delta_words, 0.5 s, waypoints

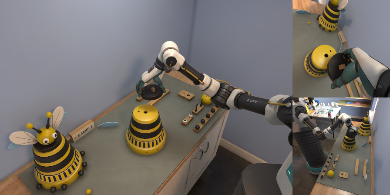R 22 645 829, 14 99 -3, -99 14 -1, 96, tips 15 -13 122, 21 107 123, 4 108 124, -13 105 122, -28 103 103. Base. Camera 928, -1 63 77, 100 1 0

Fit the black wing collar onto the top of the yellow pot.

R left 22 down 2 near 55 tipnear 2 ccw 30 tipleft 5 close 5t500520504i499489503m500492501r501496501 B500500500
